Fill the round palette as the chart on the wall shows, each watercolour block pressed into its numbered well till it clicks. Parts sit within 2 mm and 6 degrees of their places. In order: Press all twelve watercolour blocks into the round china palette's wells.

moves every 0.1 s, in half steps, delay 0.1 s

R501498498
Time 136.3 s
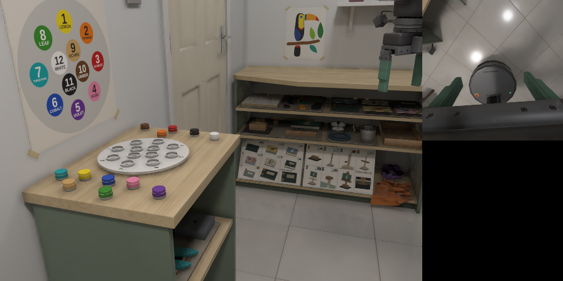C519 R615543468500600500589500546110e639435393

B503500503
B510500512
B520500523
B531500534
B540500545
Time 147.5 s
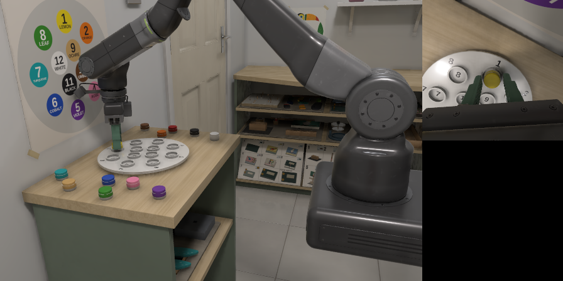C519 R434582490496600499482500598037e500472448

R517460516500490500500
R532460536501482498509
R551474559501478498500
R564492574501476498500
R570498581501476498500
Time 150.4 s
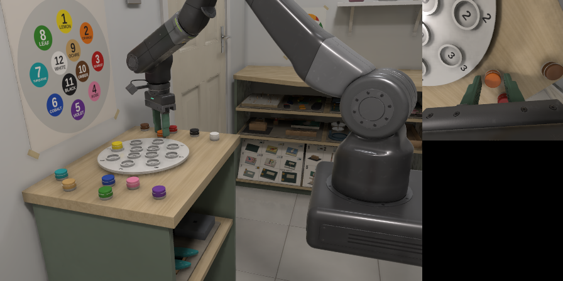C519 R461586522500600500441500580039e511471467

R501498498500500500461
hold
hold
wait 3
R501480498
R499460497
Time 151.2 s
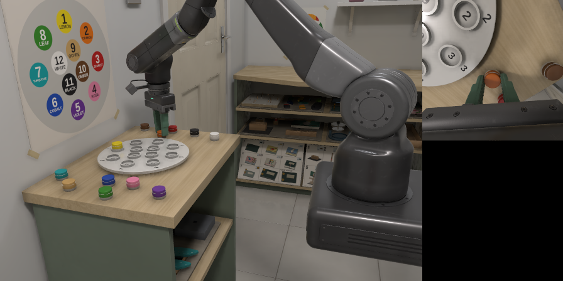C519 R461585522500600500441500580028e511471467

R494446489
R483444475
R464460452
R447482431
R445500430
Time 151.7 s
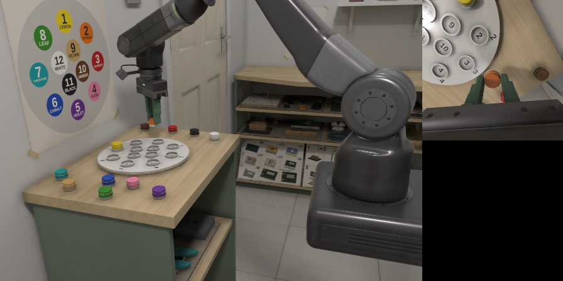C519 R455574514500600500441500580029e512466461

R455508439
R468510453
R477510468500500500500
R488506484
R496500494
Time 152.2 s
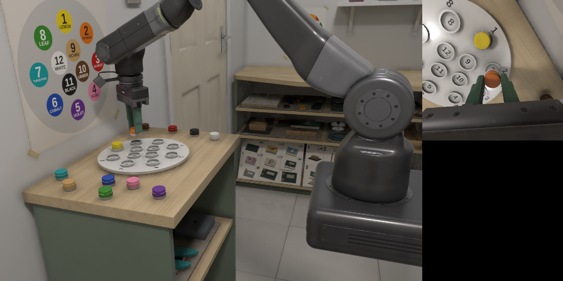C519 R444577501500600500440500580028e506468454

hold
hold
R503508499
R504518502
R504522502
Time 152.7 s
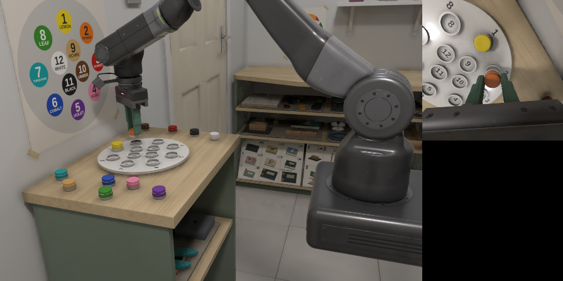C519 R444578501500600500440500580028e506468454

R503520499
R501516498
R501512498
R501510498
R503510499
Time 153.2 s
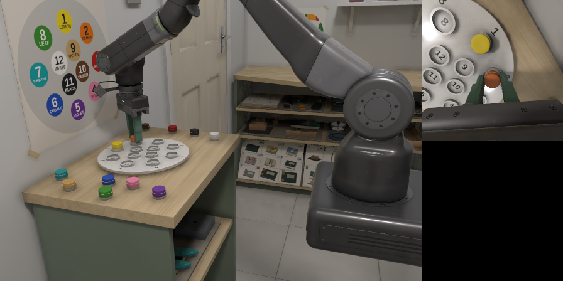C519 R444583501500600500441500580028e504471455

R501508498
hold
hold
R501504498500500500515
R501502498500500500509
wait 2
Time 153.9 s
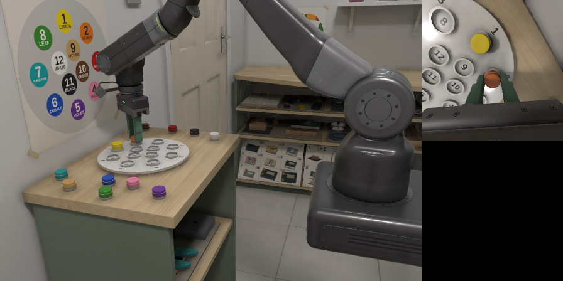C519 R444583501500600500441500580037e504471455

R503498499
R503494499
R503482499
R504468502500502500500
R514460517500510500500
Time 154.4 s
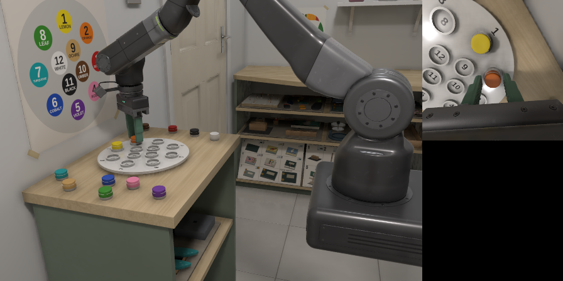C519 R444581501500600500441500580037e505469454

R529460534500518500509
R543474556500522500500
R556490572500524500500
R561498581500524500500
R561500579500524500500
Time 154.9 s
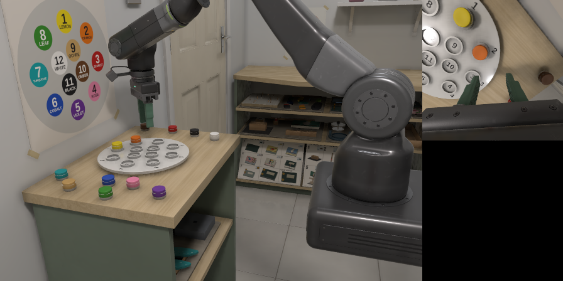C519 R455575516500600500457500590046e512467462

R555504570500524500500
R546508559500524500500
R535508544502524501500
R526508531503522499500
R513504515501512498500
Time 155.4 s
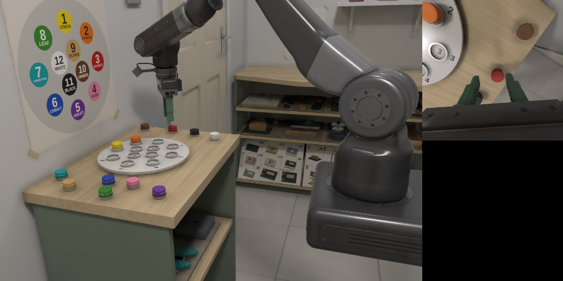C519 R467577531500600500476500597046e516468470

hold
hold
hold
R502522496
R502542496500500500493
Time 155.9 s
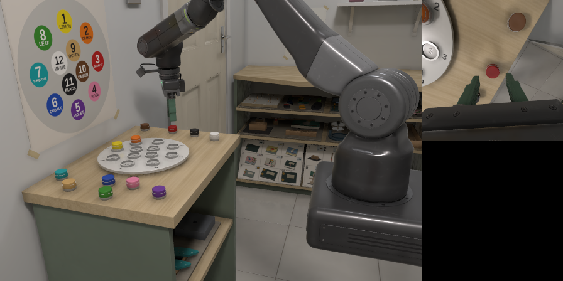C519 R468579534500600500482500598046e516470472

R502542496
R501528498
R501514498
hold
hold
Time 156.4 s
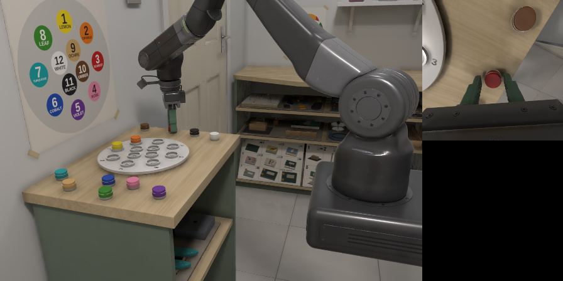C519 R468587533500600500482501598039e514473474

R501496498502500501461
hold
hold
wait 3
R501478498
R501454494
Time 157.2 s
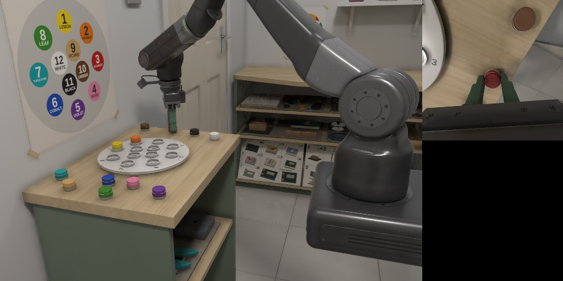C519 R468585533500600500482500598028e514472473

R497442477
R491444455
R482462427
R476486404
R476502400
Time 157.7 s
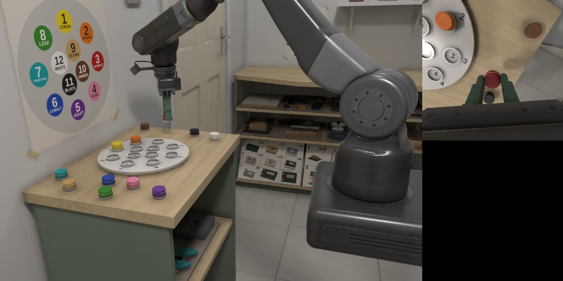C519 R465574521500600501482499598028e517464465

R479508412
R486510433
R490512452
R496506474
hold
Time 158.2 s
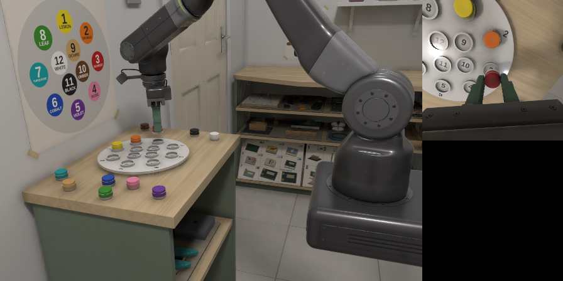C519 R461577502500600500482500598028e515460454

hold
hold
hold
R501510498
R502520496
R501522498
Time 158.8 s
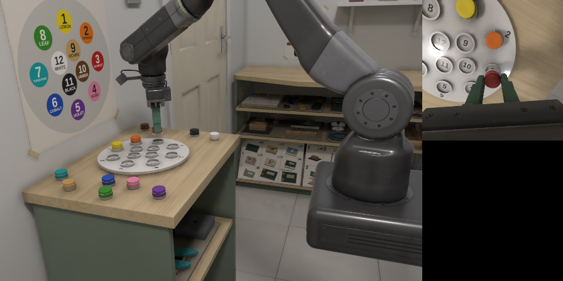C519 R461578502500600500482500598028e514461454

R503518499
R503514499
R501512498
R501512498
R503510499
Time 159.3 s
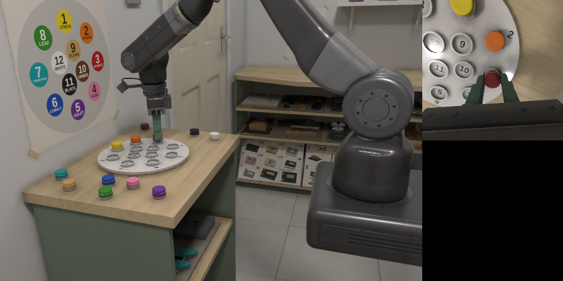C519 R460583502500600500482500598028e512463455

R503506499
hold
hold
R503504499500500500515
R503502499500500500509
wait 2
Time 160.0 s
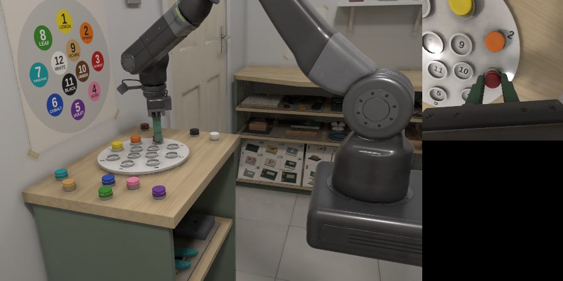C519 R461584502500600500482500598042e512463456

hold
R501494498
R501482498
R501468494
R500458476
